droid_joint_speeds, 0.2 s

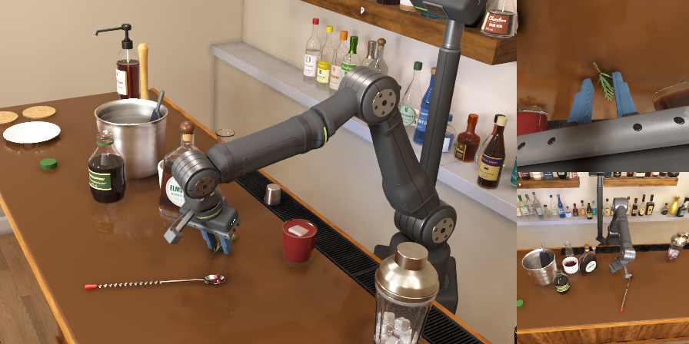R joints 47 37 63 -13 100 -32, 353 -429 16, -39 11 -91, -26 -97 0, 28. Camera 1434 -117 747, -88 -19 -44, -23 97 4

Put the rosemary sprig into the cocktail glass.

[0.00, 0.00, 0.00, 0.00, 0.00, 0.00, 0.77]
